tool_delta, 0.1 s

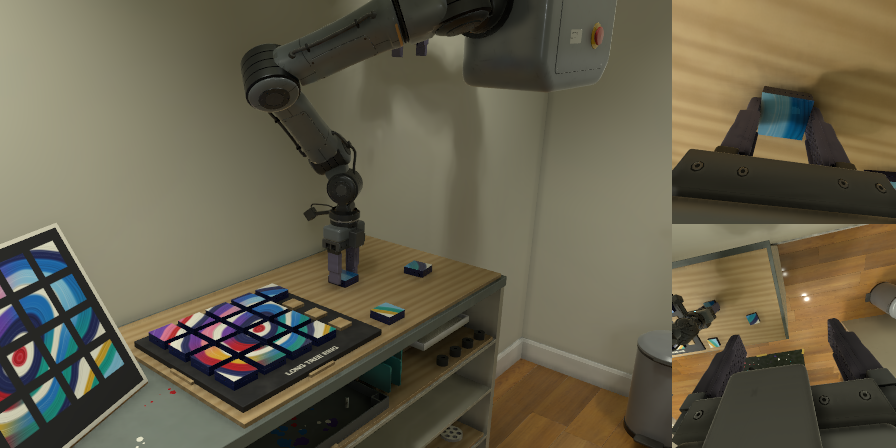R 187 68 1643, 0 100 0, 66 0 75, 94. L 22 549 1332, 0 100 0, 63 0 77, 49. Base. Camera 577, 0 31 95, 100 -1 0

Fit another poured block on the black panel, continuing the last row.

L500500500500500500491 B500500500
